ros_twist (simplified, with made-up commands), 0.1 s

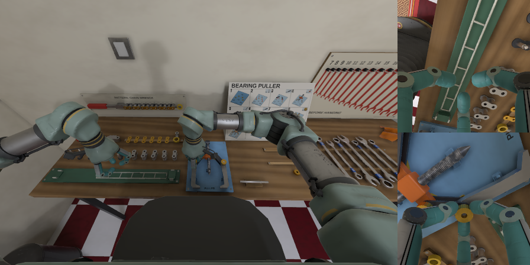R 433 21 52, 0 0 -100, -45 89 0, 19, tips 0 -17 146, 16 9 146, -15 9 146. L 382 322 100, 0 0 -100, 66 75 0, 24, tips 0 20 133, 17 -10 133, -17 -10 133. Base. Head 0 46. Camera 121 2 566, 69 0 -73, 0 -100 0

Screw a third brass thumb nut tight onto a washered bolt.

right_twist: {linear: {x: -0.001, y: 0.008, z: -0.002}, angular: {x: 0.00, y: 0.00, z: -2.21}}
right_gripper: {position: 0.005}
right_thumb: {thumb_x: 0.000, thumb_y: 0.000, thumb_z: 0.000}
right_index: {index_x: 0.000, index_y: 0.000, index_z: 0.000}
right_middle: {middle_x: 0.000, middle_y: 0.000, middle_z: 0.000}
left_twist: {linear: {x: 0.000, y: 0.000, z: 0.000}, angular: {x: 0.00, y: 0.00, z: 0.00}}
left_gripper: {position: 0.024}
left_thumb: {thumb_x: 0.000, thumb_y: 0.000, thumb_z: 0.000}
left_index: {index_x: 0.000, index_y: 0.000, index_z: 0.000}
left_middle: {middle_x: 0.000, middle_y: 0.000, middle_z: 0.000}
cmd_vel: {linear: {x: 0.000, y: 0.000}, angular: {z: 0.00}}
head: {pan: 0.00, tilt: 0.00}
